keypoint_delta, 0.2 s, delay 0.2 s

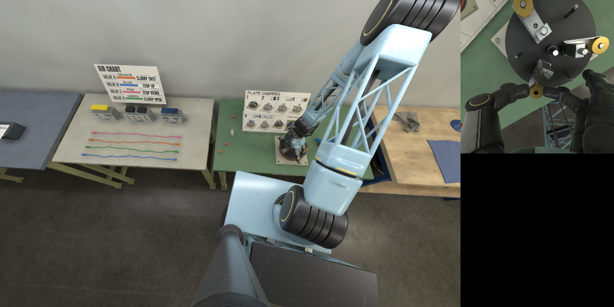R 374 954 433, 0 100 0, 73 0 -68, 20, tips 0 -25 158, 30 95 176, 0 19 160, -30 108 170. Camera 1071, 0 92 38, 100 0 0

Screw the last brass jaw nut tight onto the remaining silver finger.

R499507500512499489490499510t500505498i500500500m500490495r500501499
